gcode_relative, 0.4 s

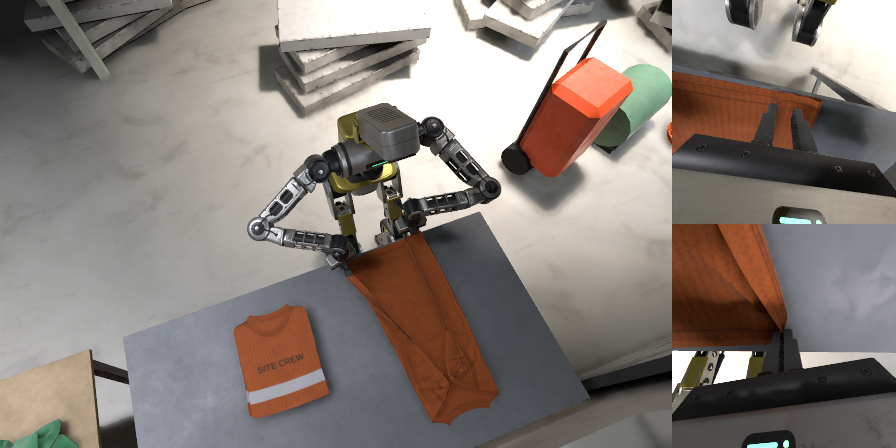R 312 -234 814, 0 3 -100, 21 -98 -3, 3. L 299 53 863, 0 4 -100, -1 100 4, 22. Base. Camera 923 -421 2430, -44 13 -89, 35 94 -4

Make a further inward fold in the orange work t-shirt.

T1 G91 G1 X0.0 Y0.0 Z0.0 A0.0 B0.0 C0.0 S0.8
T2 G91 G1 X1.1 Y17.2 Z11.9 A-1.9 B-0.1 C0.0 S21.6
